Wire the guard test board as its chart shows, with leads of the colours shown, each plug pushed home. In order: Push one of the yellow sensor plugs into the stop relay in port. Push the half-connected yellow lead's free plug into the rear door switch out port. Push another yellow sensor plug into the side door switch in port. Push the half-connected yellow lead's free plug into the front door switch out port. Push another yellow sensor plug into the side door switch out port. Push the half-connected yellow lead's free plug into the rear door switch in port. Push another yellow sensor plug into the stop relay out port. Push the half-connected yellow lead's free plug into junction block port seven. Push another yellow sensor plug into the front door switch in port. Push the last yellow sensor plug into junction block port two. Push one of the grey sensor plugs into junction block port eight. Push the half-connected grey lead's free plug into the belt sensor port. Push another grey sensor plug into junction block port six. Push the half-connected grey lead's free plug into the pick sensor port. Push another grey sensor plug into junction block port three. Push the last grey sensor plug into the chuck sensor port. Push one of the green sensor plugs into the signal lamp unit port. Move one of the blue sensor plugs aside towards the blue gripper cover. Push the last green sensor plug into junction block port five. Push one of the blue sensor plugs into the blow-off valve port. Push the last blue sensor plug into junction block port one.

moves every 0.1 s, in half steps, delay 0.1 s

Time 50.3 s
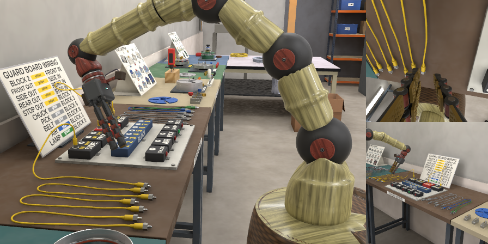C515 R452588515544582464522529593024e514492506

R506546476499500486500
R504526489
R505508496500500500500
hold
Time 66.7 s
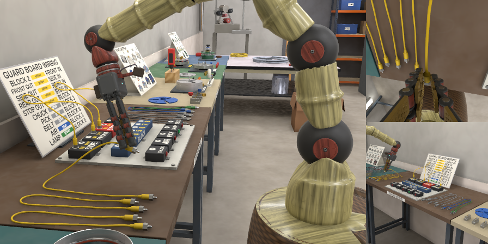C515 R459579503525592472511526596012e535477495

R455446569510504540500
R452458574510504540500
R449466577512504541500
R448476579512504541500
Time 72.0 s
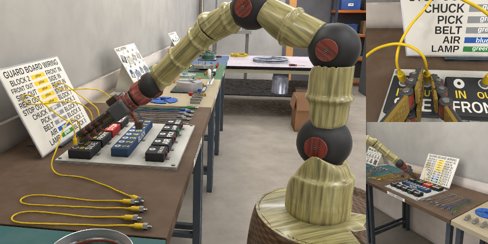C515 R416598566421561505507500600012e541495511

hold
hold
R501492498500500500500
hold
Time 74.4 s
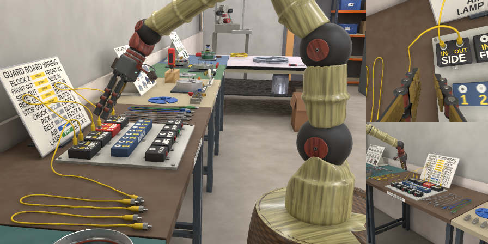C515 R437574545455586476517534592024e549475505

R534514430479502463500
R534514430479502463500
R534516430479504463500
R533514431482504463500
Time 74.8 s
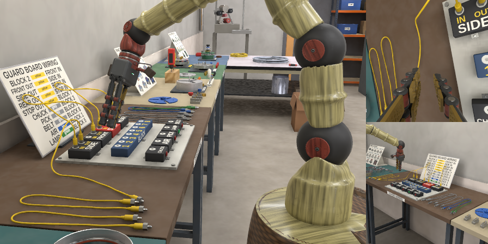C515 R444577531477590464529542586024e544475504

R534516430484502462500
R532516429484502462500
R534518430484504462500
R534516430484504462500
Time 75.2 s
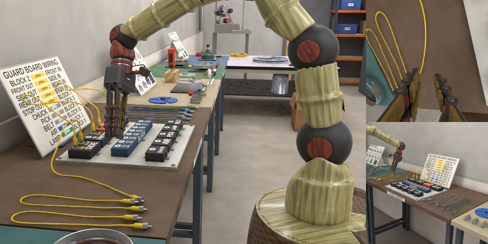C515 R450581517499589455542541581024e538477504

R534520430487502461500
R530526430488502459500
R523538433490502460500
R517550441491502463500
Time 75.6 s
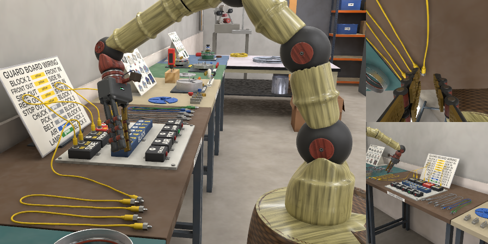C515 R456586503522582448555534577024e530481503

R508554456494500474500
R501548473496500486500
R500526488
R503508495
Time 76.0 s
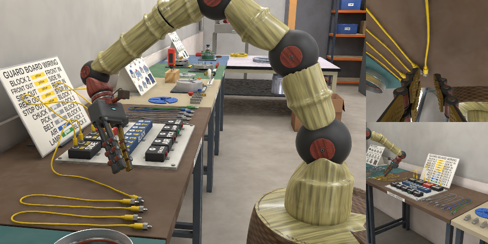C515 R457596496535576445560527575024e519489503

hold
hold
R508502493500502500500
R518506485500504500500
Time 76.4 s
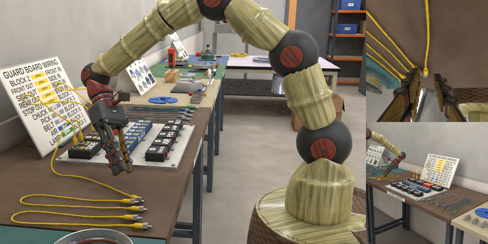C515 R457597495534576444560528575024e518489503

R529510472500508500500
R537510466500510500500
R536518463502512501500
R530524466502510501500
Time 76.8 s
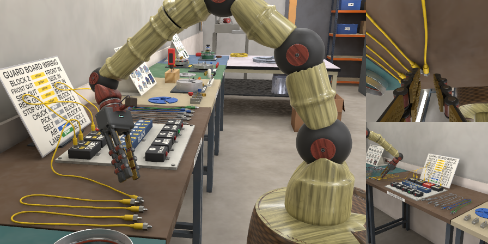C515 R463600490531576442564528571024e522487501

R518526476500508500500
R506526485500506500500
R500522491500504500500
R499518493
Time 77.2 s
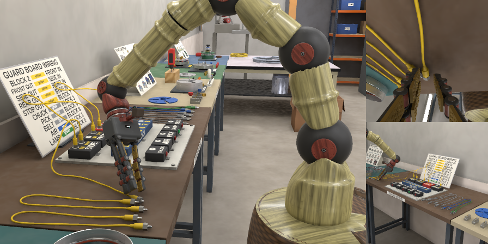C515 R466606485528576441568527568024e524486500

R504512493
R506508494
R505502496
R505502496
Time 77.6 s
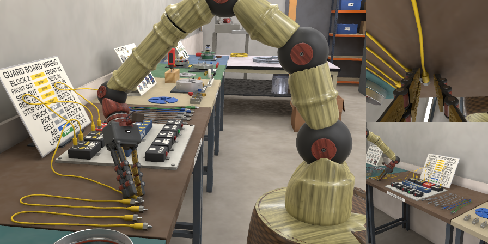C515 R466608485528576441568527568024e523487500

hold
R505502496
hold
R506500497
R507498499
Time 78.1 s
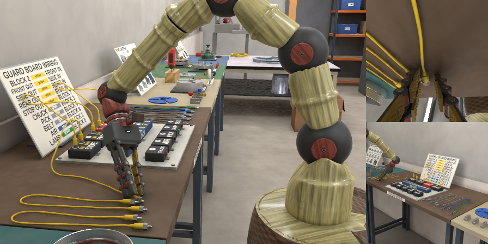C515 R466608485528576441568527568024e523487500

R507500499
R505502498
hold
R504502497500500500476
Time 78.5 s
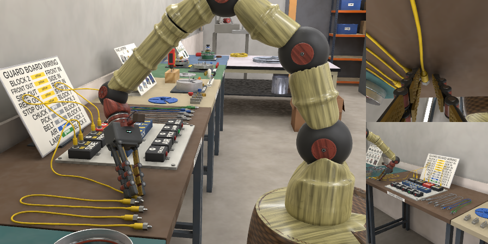C515 R467608485528576441568527568024e523487500

hold
hold
hold
R502500496
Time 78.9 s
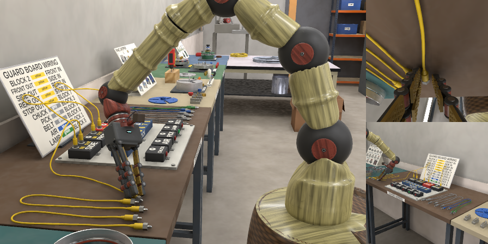C515 R467608485528576441568527568021e523487500

hold
hold
hold
hold
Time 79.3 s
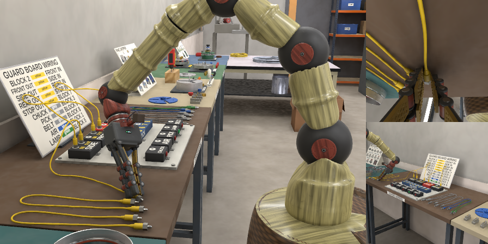C515 R466608484528576441568528568013e523487500

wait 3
R504498500
R504496500500500500511
hold
hold
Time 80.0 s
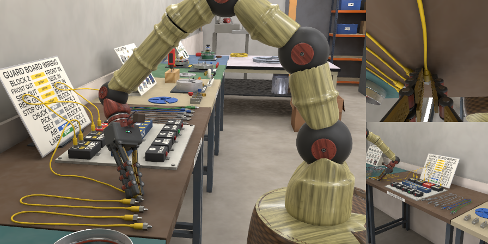C515 R467608485528576441568528568012e523487500

hold
hold
hold
hold
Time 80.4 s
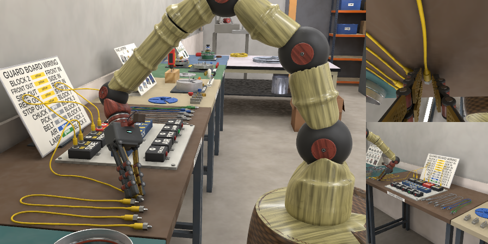C515 R467608485528576441568528568022e523487500

hold
hold
R499498502
R494496506
R495500504
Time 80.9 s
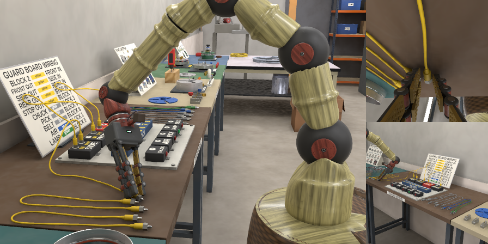C515 R467608485528576441568528568023e523487500

R499502502
hold
hold
R501502498500500500476
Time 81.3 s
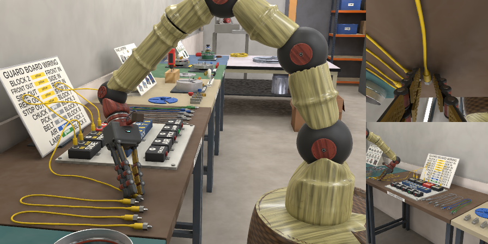C515 R466608486528576441568528568023e522488501

hold
hold
hold
R502502496501500503500
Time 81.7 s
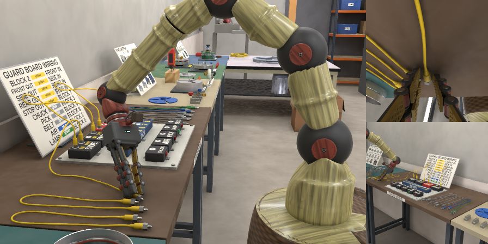C515 R466608486529575441568527568023e522488501

hold
hold
hold
hold
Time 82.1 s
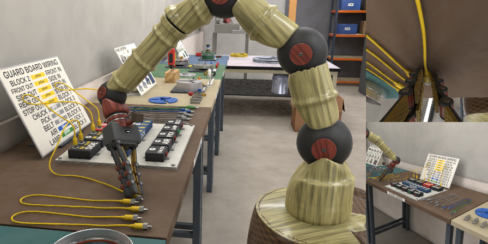C515 R466608485528576441568528568013e522488501

hold
hold
hold
R502478505502500501500
R501452514503500504500
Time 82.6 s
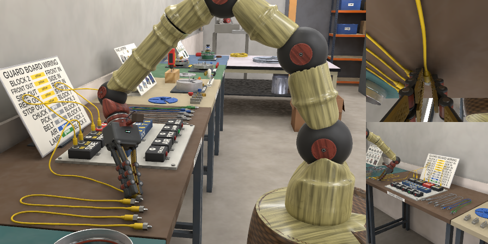C515 R465609485528576441568528568012e522488501

R497418526504500514500
R496400537506500522500
R491394550509500525500
R490402560509498525500
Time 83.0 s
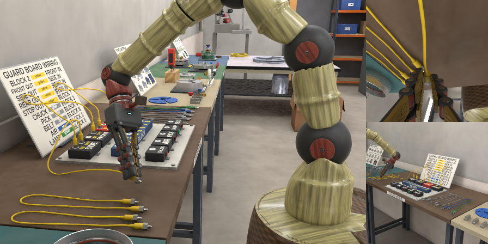C515 R464595491521579443566532568012e532481499

R485414574510498528500
R481426585510498528500
R478436595512498527500
R476446598512498527500
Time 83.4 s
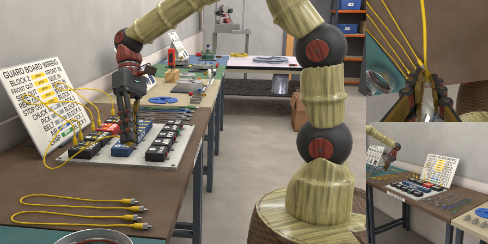C515 R461577506505585448558540571012e544474499

R475458603514498528500
R475466607514498528500
R474474609517498528500
R473480611517498528500
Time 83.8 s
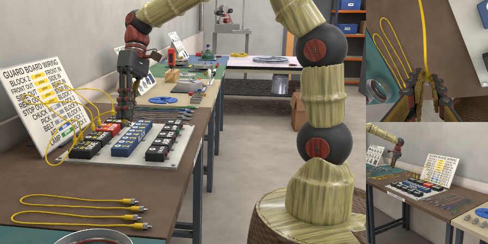C515 R456568527489589455549544575012e547473503

R472486610517498528500
R471490612517498528500
R472494613518500526500
R472496613520500527500
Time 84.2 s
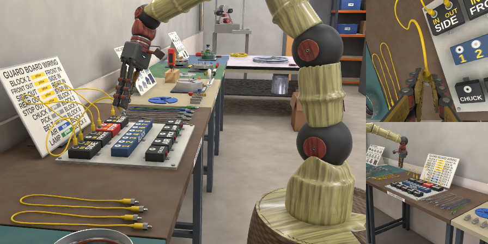C515 R450565550473589464539544581012e547475510

R472496610520498527500
R473496611520498527500
R472496613520500527500
R472496613522500526500
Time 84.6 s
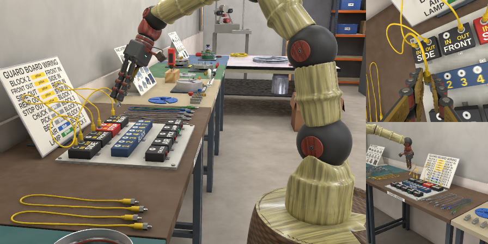C515 R444565573457587475530540587012e545479518

R471496612523500524500
R471496612523500524500
R471498612522502526500
R471500612523502524500
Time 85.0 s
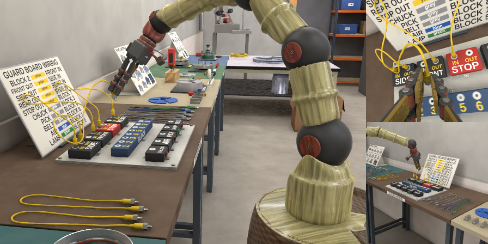C515 R437565597444581486523531592012e543484528

R471506612523502524500
R470516609524502522500
R473534604524502522500
R475552591524502522500
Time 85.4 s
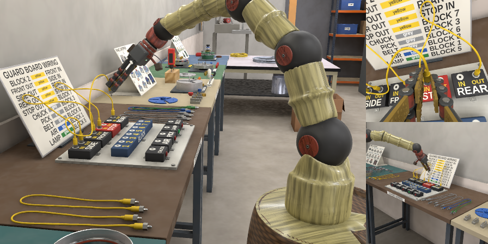C515 R431566620431573498519520596012e540492538

R482576570522504521500
R488592546520504518500
R496586520514504512500
R500566504
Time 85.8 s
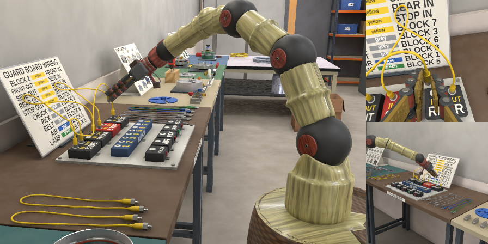C515 R427581636422562509518508598012e537503547

R502534496
R502512496
hold
hold
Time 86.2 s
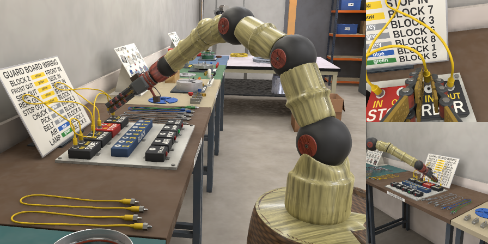C515 R427590637421560512519506598012e536507548

R502510496502498501500
R502520496
R502524496
R501514498500500500500
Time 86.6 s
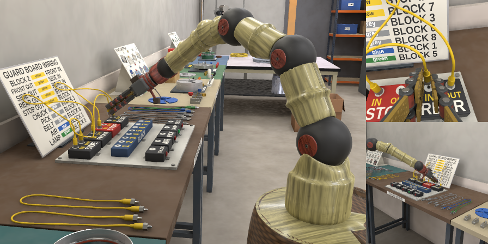C515 R427592636421560511518505598012e536508549

R504510497
R504506497
R504508497
R504508497
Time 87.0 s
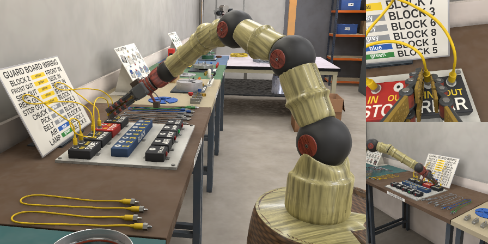C515 R426596636421560511518505598012e536510549

R504508497
hold
hold
R504512497
R504518497
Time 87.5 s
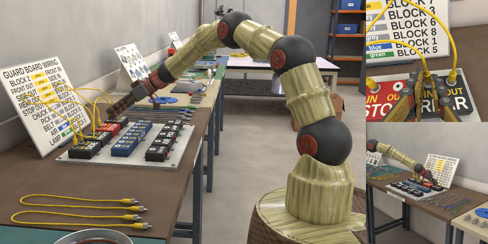C515 R427596636420559511518505598012e536510549

R504526497
R504528497
R504528497
hold
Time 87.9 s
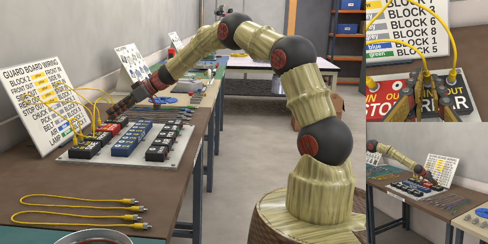C515 R427598636420559512518505598012e535512550

R504510497
R502502496
R502498496
R502494496
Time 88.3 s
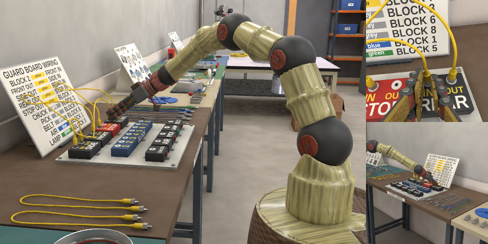C515 R427598636420559511518505598012e535512550

R502492496
hold
hold
hold
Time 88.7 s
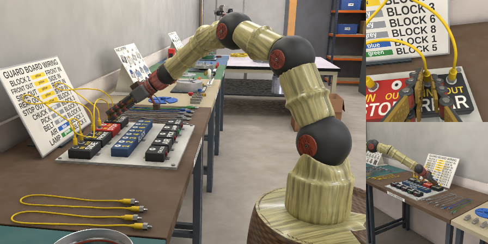C515 R426598636421560511518505598012e535511549

R504492497500500500511
hold
hold
hold
hold
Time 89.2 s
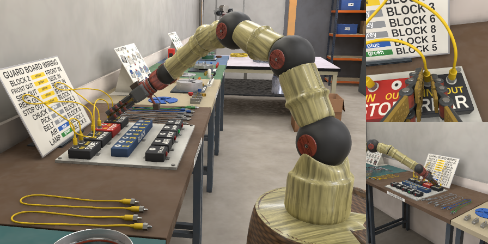C515 R426598636421561512518505598012e535511549

hold
hold
hold
R504496497
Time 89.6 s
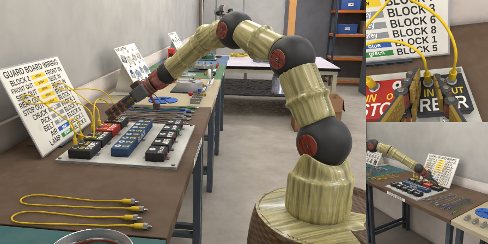C515 R427597636421560511518505598024e535511549

R511488497
R521478495
R532462495
R538448493
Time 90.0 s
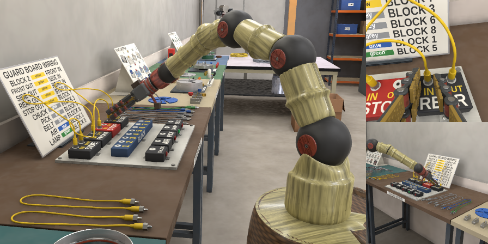C515 R428596636421560511518505598024e536509549

R538424493498498492500
R532404488495496484500
R525400468493496476500
R522418439490494472500
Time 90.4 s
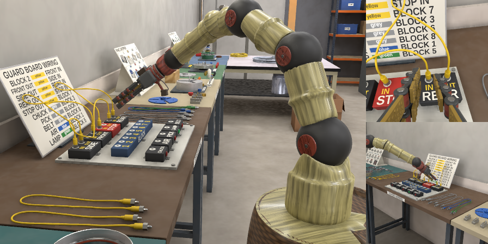C515 R435582635424564510517505598024e541500545

R515448410491494470500
R514478391491494467500
R511500380491494466500
R511506380491494467500
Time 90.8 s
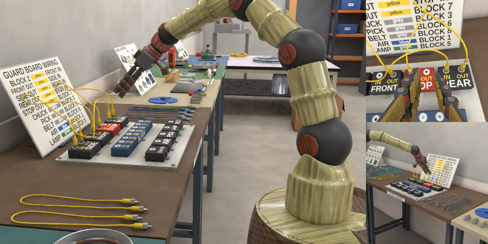C515 R438571619438578503515508599024e542490534

R511508380491494467500
R511508380489494466500
R511508380489492466500
R509510380489492466500
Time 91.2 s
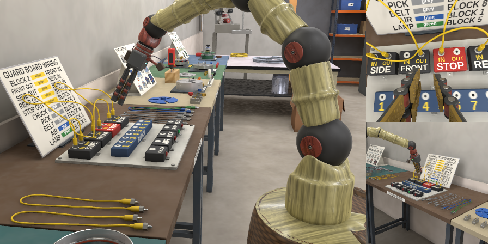C515 R440573595457590496514510599024e541484524

R509510380489494466500
R509510380491494467500
R509510380491494467500
R510510378489494466500
